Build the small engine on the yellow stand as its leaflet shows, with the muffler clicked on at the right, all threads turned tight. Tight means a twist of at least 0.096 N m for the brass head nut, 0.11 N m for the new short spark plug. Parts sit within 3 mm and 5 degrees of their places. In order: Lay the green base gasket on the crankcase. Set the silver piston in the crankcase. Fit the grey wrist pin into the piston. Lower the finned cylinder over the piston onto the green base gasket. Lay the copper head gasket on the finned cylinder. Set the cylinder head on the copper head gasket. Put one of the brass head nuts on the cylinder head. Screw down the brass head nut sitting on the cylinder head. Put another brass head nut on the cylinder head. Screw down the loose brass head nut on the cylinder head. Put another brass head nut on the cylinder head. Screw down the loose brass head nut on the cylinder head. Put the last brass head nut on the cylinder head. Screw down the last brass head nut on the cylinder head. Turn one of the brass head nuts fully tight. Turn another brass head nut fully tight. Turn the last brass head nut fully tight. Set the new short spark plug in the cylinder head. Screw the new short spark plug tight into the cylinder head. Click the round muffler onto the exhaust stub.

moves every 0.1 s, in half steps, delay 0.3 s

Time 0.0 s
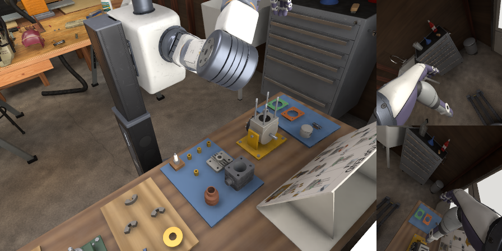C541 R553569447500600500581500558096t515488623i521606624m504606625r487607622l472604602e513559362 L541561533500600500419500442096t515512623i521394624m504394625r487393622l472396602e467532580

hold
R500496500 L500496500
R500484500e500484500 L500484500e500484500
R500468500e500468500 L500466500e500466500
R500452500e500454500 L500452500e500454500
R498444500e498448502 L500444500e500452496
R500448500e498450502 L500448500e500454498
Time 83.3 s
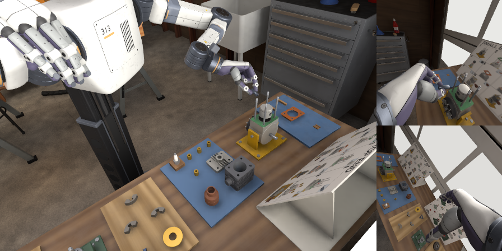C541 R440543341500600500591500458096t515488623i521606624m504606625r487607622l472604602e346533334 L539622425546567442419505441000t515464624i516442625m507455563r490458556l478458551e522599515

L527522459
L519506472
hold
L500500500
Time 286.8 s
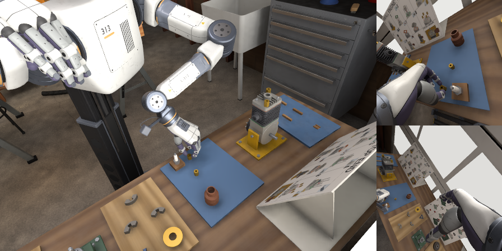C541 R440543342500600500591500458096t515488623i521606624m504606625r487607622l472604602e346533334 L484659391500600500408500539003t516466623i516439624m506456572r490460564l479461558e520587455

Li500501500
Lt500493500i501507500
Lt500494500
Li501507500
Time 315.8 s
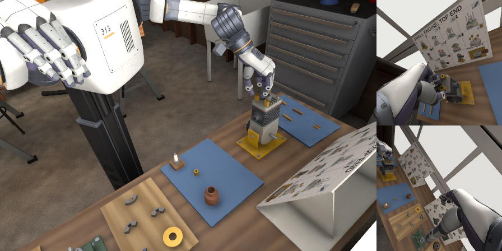C541 R440543342500600500591500458096t515488623i521606624m504606625r487607622l472604602e346533334 L542611406500600500413500549008t515470624i515436625m506457574r490460566l478461559e531584499

L500504500500504502500t499496500i500504500
L502502500500504500500t500496500i500499500
L500502500500506500500t500499499i500502499
L500502500500514500500t500494498i501508498m500500498r500500499l501500499
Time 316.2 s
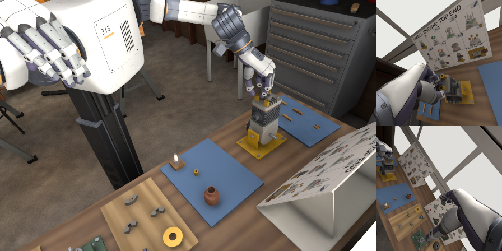C541 R440543341500600500591500458096t515488623i521606624m504606625r487607622l472604602e346533334 L542612406499600500414499551003t515466624i515439626m506457574r490460566l478461559e531584499

L500502500500550500500t501488496i502513496m500500497r500500497l501499497
L500502500502588500500t501487496i502513496m500500497
L500500502500608502500t502489497i502511497m500500497r500500497l501500497e497486552
L502500502498608502500t501487496i502512496m500500497r500500497l500500498e499480534
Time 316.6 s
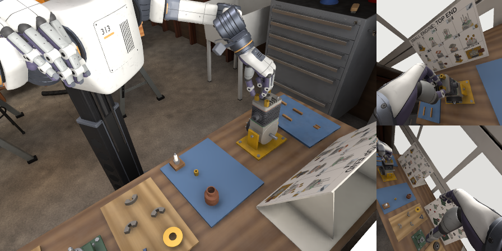C541 R440543341500600500591500458096t515488623i521606624m504606625r487607622l472604602e346533334 L542612406500600501423499563002t515466624i516441625m506456572r490460565l479461558e530584502

L502500500498604502500i502513495m500500497l500500498
L502500498498602500500m500500497r500500497l500500498
L502502498498606502500m500500497l500499498
L500502498500610502500m500500497r500499497l500499498
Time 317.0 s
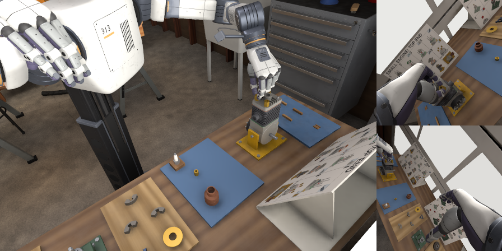C541 R440543342500600500591500458096t515488623i521606624m504606625r487607622l472604602e346533334 L542612406500600501486499599001t516465624i516441625m507456569r490460561l479460555e530581509

L500500498500614502500
L500500498500616502500m500500497r500499498l500499499e507478400
L500500498500592502500
L500500498500550500500
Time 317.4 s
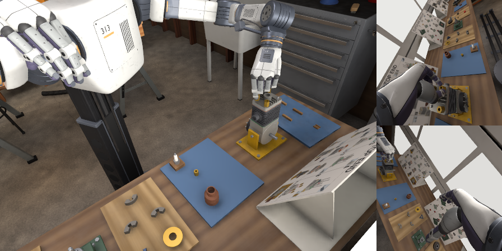C541 R440543342500600500591500458096t515488623i521606624m504606625r487607622l472604602e346533334 L542612406500600501559499581001t516465624i516441625m507456565r490459558l478459552e531581497

Lm500499499r500499499l500499499
hold
hold
L498498498502496500500t500494498i501506498
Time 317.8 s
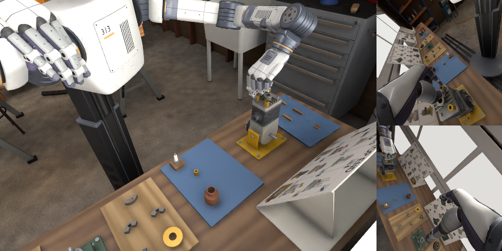C541 R440543341500600500591500458096t515488623i521606624m504606625r487607622l472604602e346533334 L542612406500600500587500550002t516465624i516441625m507456563r490459557l478458551e532578486

L498496498502486500500t501500500i500501500m500501500
L500494498500448500500t501502500i500498500r500501500l500501501e503500552
L500492500500410500500t500502500i500497500
L500492504500390500500
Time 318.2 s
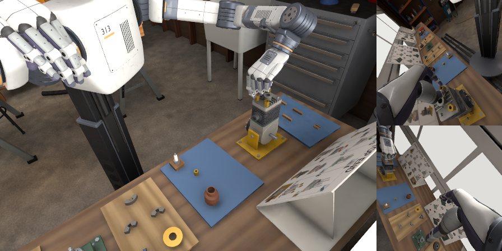C541 R440543341500600500591500458096t515488623i521606624m504606625r487607622l472604602e346533334 L542612406500600501584500554003t516467624i516441625m507455563r490458556l478458551e532578487

L498494504500388498500
L500498502500392498500t499501500m500500503r500501502l501500501
L500500498498398500500t499501500i499499500m500500504r500501506l501501504e493500546
L498502498498396500500i499499500m500500508r500501505l500501503e490534514
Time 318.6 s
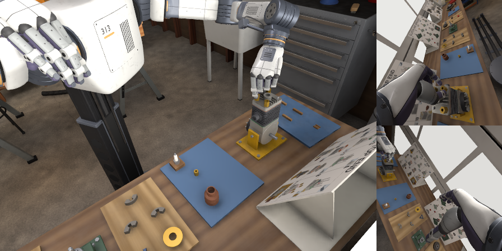C541 R440543342500600500591500458096t515488623i521606624m504606625r487607622l472604602e346533334 L543610406500600502530499595006t517469624i516438625m507456563r490459556l478459552e532579504

L498502500500392500500t499501500l501502503e490550486
L500504500500388500500i500499500m499500503r500500502l501502503
L502504500500384500500m499500502r500500502
L500506500500406498500m500500502r500500502
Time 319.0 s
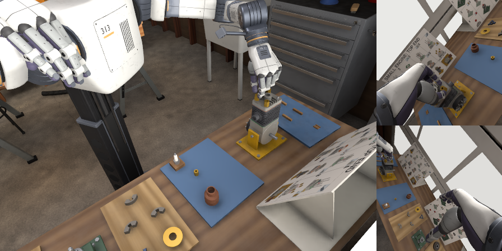C541 R440543342500600500591500458096t515488623i521606624m504606625r487607622l472604602e346533334 L542611406499600501450499586008t515470624i515437625m507456570r491460562l479461556e530583508

L500504498502450498500m500500502r500500502l500500502
L500502500m500500502
L502500502502498500500m500500502r499500502
Ll500499501
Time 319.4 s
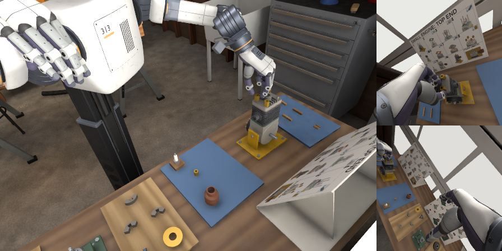C541 R440543341500600500591500458096t515488623i521606624m504606625r487607622l472604602e346533334 L542611406500600500414500551008t515470624i515436625m506457572r491460564l479462558e530586499

Lr500499501
L498502500t500495500i500503500
L498504498500502500500
L500506500i500504500
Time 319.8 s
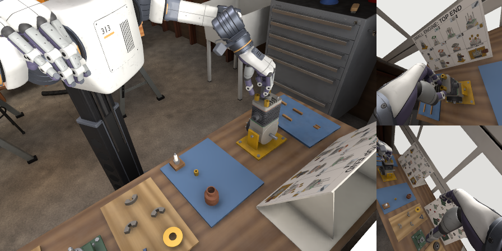C541 R440543342500600500591500458096t515488623i521606624m504606625r487607622l472604602e346533334 L542611406500600500413500550008t515470624i515436625m506457574r490460566l479461560e530586498

L502504500500502500500t500496500i501504500
L502502500500504500500t500499500i500499500
L502500500500508500500t500494498i500504498m500500499r500500499l500500499
L502500500500532502500t501489496i501510497m500500497r500500497l500500497
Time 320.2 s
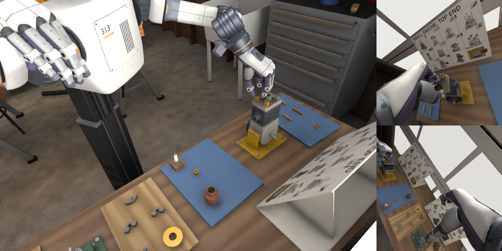C541 R440543341500600500591500458096t515488623i521606624m504606625r487607622l472604602e346533334 L542612406500600500414500551003t515466625i516439625m506457574r490459566l479461560e530586499

L500502500502572502500t501485495i502513496l501500497
L500500500500600502500t501486495m500500497r500500497
L502500500498608500500m500500497r500500497l501499498e499484542
L502500500498606500500m500500497l500500498
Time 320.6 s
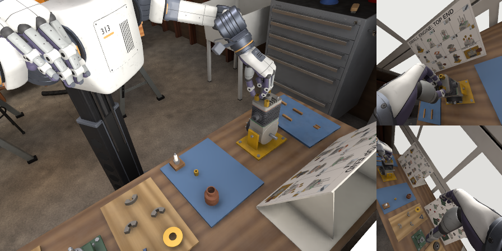C541 R440543341500600500591500458096t515488623i521606624m504606625r487607622l472604602e346533334 L542612406499600501429499570001t515465624i516440625m507456572r490460564l479461557e530586503

L502500498498606502500m500500497r500500497l500500498
L500500498498606502500m500500497l500500498
L500500498498610502500m500500497r500500497l500499498
L500500498500612502500
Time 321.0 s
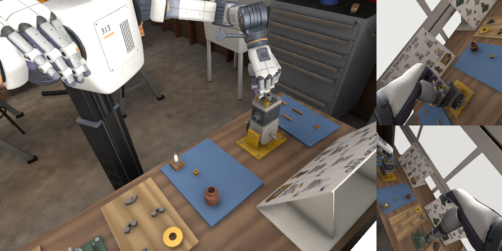C541 R440543342500600500591500458096t515488623i521606624m504606625r487607622l472604602e346533334 L542612406500600501506499600001t516465624i516441625m507456568r491460560l479460554e530583508

L500500498500616502500m500500497r499499498l500499498e508476406
L500500498500608502500
L498500498500568500500
L498500498500528500500m500499499r500499499l500499499
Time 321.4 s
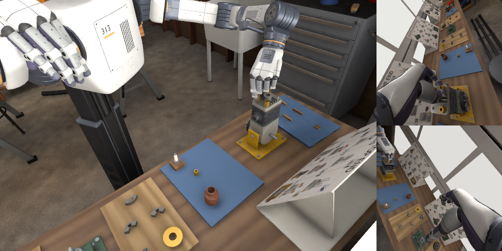C541 R440543342500600500591500458096t515488623i521606624m504606625r487607622l472604602e346533334 L543612406500600500568500574001t516464624i516440625m507456565r490459558l479459552e531582494

hold
hold
L498498498502496500500t499490497i501508497
L498496496502486500500t500497499i500502499e502496514
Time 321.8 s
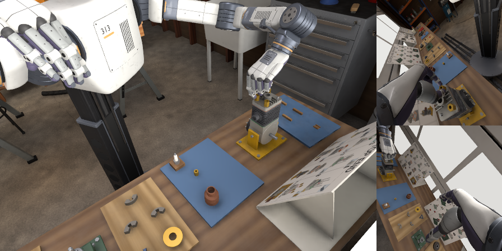C541 R440543342500600500591500458096t515488623i521606624m504606625r487607622l472604602e346533334 L543612406500600499587501550002t516465624i516441625m507455563r490458556l478458551e531580486

L498494498502448500500t500501500i500499500
L500490498502410498500t501502500i500497500
L500492502500390500500e497504596
L498494504498388500500i499499500
